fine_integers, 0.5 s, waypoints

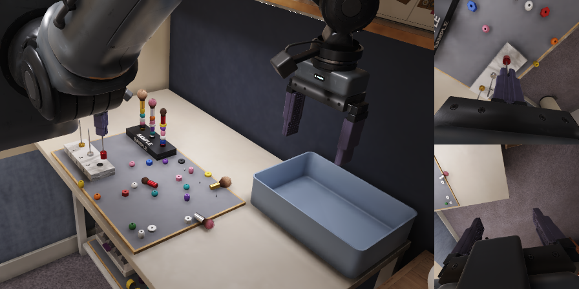R 344 -408 485, 0 0 -100, 0 -100 0, 94. L 331 343 161, 1 0 -100, -87 -50 -1, 3. Base. Camera -151 -746 792, 57 66 -49, 78 -62 7
34404,-40831,48490,-31394,-5,-8,9400,33056,34346,16076,-27110,15750,-72,264,0,0,0

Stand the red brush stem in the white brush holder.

34441,-40855,48522,-31411,-4,0,9400,32037,35403,15649,-27173,15749,26,49,2,20,0
